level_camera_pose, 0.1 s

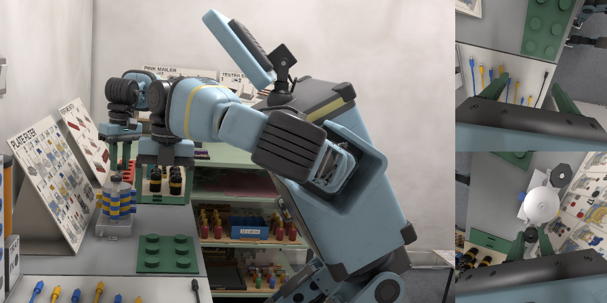R -274 323 1251, 0 100 0, -70 1 -71, 27. L -109 298 927, 0 100 0, 99 0 14, 88. Base. Camera 484, 2 20 98, 100 -9 0
R431581563500600500430501429027 L473575482500600500599500514088 B500500500

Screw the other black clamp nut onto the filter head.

R431581563500600500405500470016
